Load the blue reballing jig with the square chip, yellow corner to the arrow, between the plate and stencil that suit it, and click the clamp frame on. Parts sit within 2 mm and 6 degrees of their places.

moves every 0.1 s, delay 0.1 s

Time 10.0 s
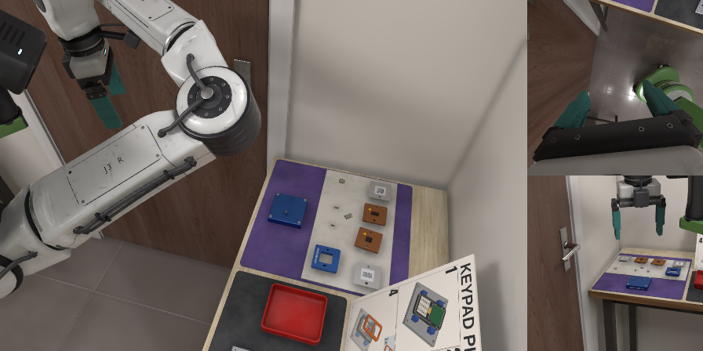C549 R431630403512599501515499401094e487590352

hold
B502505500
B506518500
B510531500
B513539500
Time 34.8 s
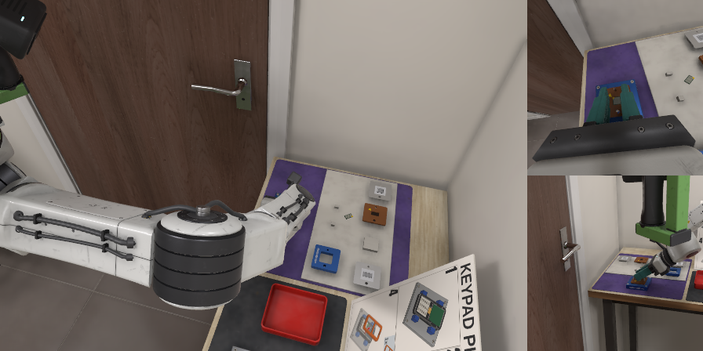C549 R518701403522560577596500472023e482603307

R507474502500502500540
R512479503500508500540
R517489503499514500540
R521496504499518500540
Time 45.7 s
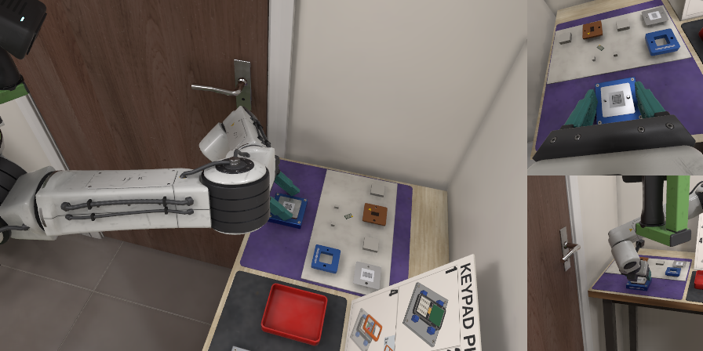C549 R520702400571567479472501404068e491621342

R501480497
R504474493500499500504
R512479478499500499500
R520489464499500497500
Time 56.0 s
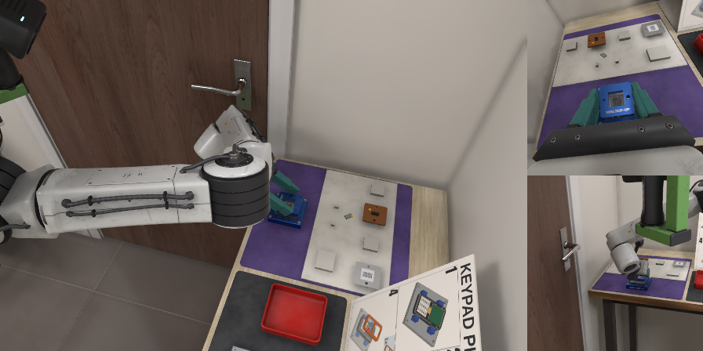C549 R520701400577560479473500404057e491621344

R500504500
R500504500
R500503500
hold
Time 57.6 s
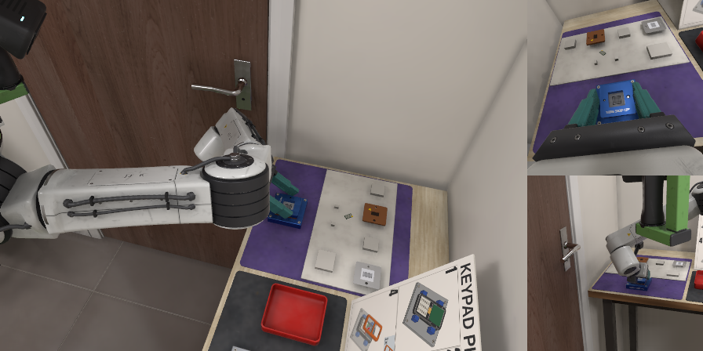C549 R520702400577560478473500404069e491622345

hold
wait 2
R500494500
R500488500500500500510
R498478500
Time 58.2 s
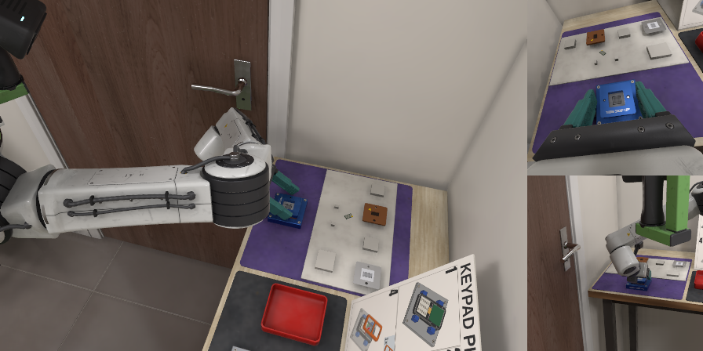C549 R520701400577560478473499404070e491620345

R495470501
R487462504
R480459505e497472503
R478463506e495465509
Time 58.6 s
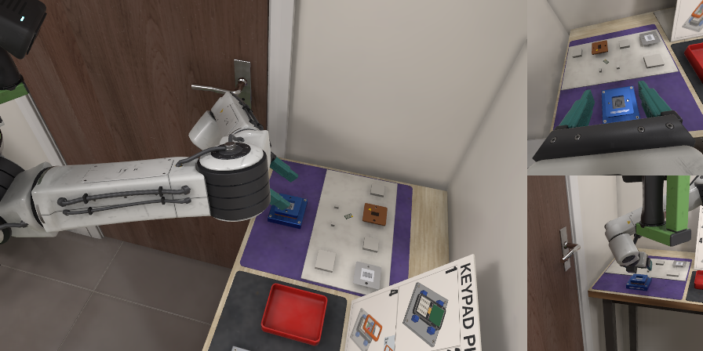C549 R516687401577560478473500404080e490610344

R480470506e494467512
R485479504e495478509
R492487502e498490502
R496494501e499497501
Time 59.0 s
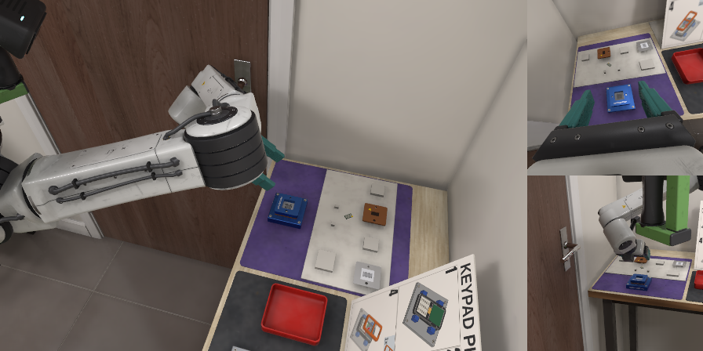C549 R508675403577560478473499404080e488600348

hold
R500500500
hold
hold
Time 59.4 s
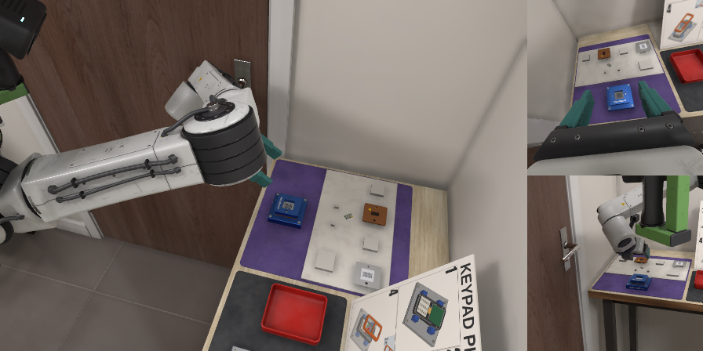C549 R508674404577560478473499404080e488600348

hold
hold
hold
hold
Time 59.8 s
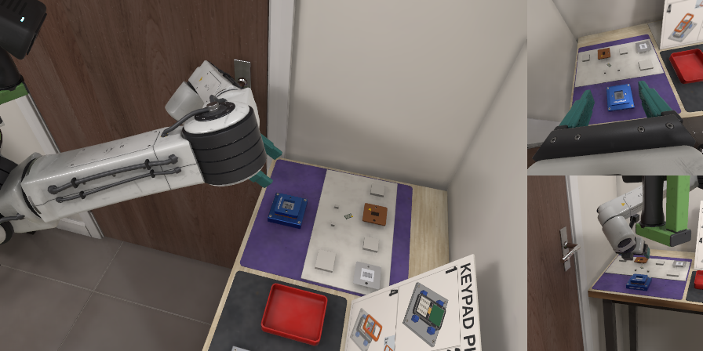C549 R508675404577560478473499404080e488600348

hold
hold
hold
hold
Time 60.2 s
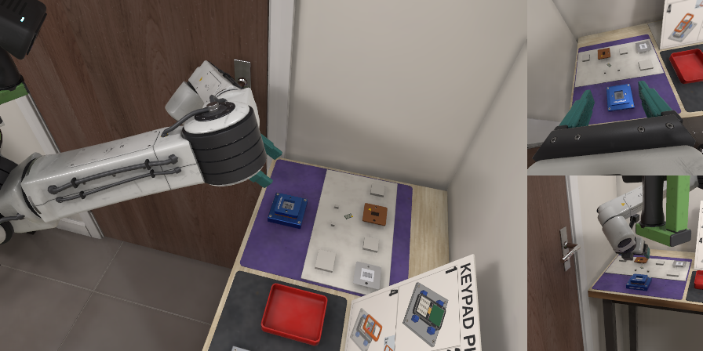C549 R508675404577560478473499404080e488600348

done
